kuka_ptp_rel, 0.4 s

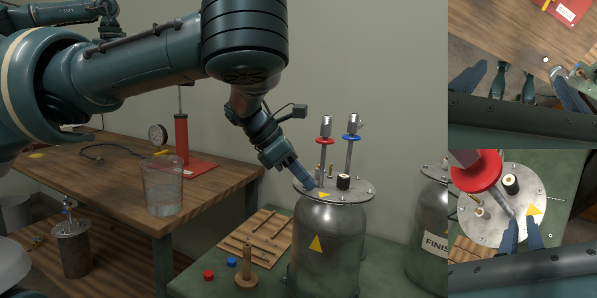R joints 47 110 -67 126 47 -78 -71, 286 -594 985, 13 -66 -73, -97 -22 3, 15. L joints 118 12 -97 72 -63 98 -120, 484 26 1175, 0 0 -100, 0 -100 0, 110. Torso joints 414. Base. Camera -316 -609 1231, 91 31 -29, 32 -95 0

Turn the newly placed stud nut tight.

R: PTP_REL {A1 -0.51, A2 2.06, A3 -0.88, A4 0.79, A5 -0.09, A6 1.97, A7 0.38}
R: GRIP(14.0)
L: PTP_REL {A1 0.00, A2 -0.25, A3 -0.01, A4 -0.21, A5 0.00, A6 0.05, A7 0.03}
